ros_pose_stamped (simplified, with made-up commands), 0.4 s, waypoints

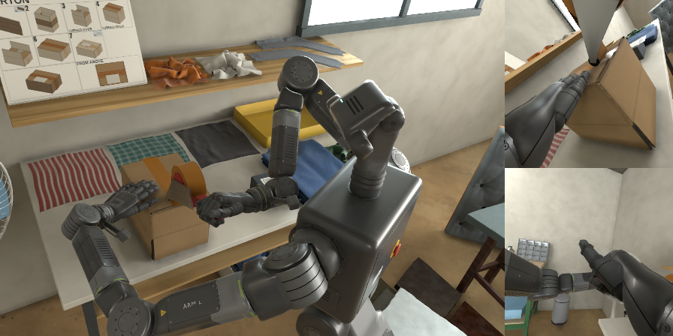R 255 202 1110, 4 83 -55, 59 43 69, 0, tips 68 93 80, 21 40 75, 5 39 71, -12 42 72, -30 54 83. L 548 153 935, 8 -45 -89, -17 87 -45, 31, tips 57 -104 74, 27 -144 96, 5 -154 101, -18 -146 96, -40 -123 85. Base. Camera -167 723 1805, 42 -68 -60, -80 -59 10
right_pose: {position: {x: 0.2552, y: 0.2017, z: 1.1095}, orientation: {x: -0.280, y: -0.835, z: -0.455, w: 0.130}}
right_gripper: {position: 0.0000}
right_thumb: {thumb_x: 0.0683, thumb_y: 0.0930, thumb_z: 0.0799}
right_index: {index_x: 0.0212, index_y: 0.0399, index_z: 0.0747}
right_middle: {middle_x: 0.0045, middle_y: 0.0392, middle_z: 0.0712}
right_ring: {ring_x: -0.0117, ring_y: 0.0418, ring_z: 0.0722}
right_little: {little_x: -0.0297, little_y: 0.0541, little_z: 0.0830}
left_pose: {position: {x: 0.5475, y: 0.1530, z: 0.9354}, orientation: {x: -0.093, y: 0.968, z: -0.232, w: 0.020}}
left_gripper: {position: 0.0307}
left_thumb: {thumb_x: 0.0567, thumb_y: -0.1036, thumb_z: 0.0741}
left_index: {index_x: 0.0270, index_y: -0.1445, index_z: 0.0960}
left_middle: {middle_x: 0.0048, middle_y: -0.1541, middle_z: 0.1006}
left_ring: {ring_x: -0.0176, ring_y: -0.1464, ring_z: 0.0961}
left_little: {little_x: -0.0402, little_y: -0.1231, little_z: 0.0848}
base: {forward: 0.0000, left: 0.0000, turn_left: 0.000}

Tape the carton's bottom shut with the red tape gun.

right_pose: {position: {x: 0.2557, y: 0.2016, z: 1.1321}, orientation: {x: -0.301, y: -0.816, z: -0.460, w: 0.181}}
right_thumb: {thumb_x: 0.0652, thumb_y: 0.0958, thumb_z: 0.0796}
right_index: {index_x: 0.0220, index_y: 0.0412, index_z: 0.0686}
right_middle: {middle_x: 0.0056, middle_y: 0.0421, middle_z: 0.0661}
right_ring: {ring_x: -0.0115, ring_y: 0.0410, ring_z: 0.0680}
right_little: {little_x: -0.0295, little_y: 0.0536, little_z: 0.0819}
left_pose: {position: {x: 0.5473, y: 0.1528, z: 0.9323}, orientation: {x: -0.093, y: 0.969, z: -0.228, w: 0.020}}
left_gripper: {position: 0.0297}
left_thumb: {thumb_x: 0.0550, thumb_y: -0.1036, thumb_z: 0.0751}
left_index: {index_x: 0.0267, index_y: -0.1432, index_z: 0.0978}
left_middle: {middle_x: 0.0043, middle_y: -0.1531, middle_z: 0.1021}
left_ring: {ring_x: -0.0178, ring_y: -0.1478, ring_z: 0.0948}
left_little: {little_x: -0.0400, little_y: -0.1225, little_z: 0.0855}
base: {forward: 0.0001, left: -0.0002, turn_left: 0.000}
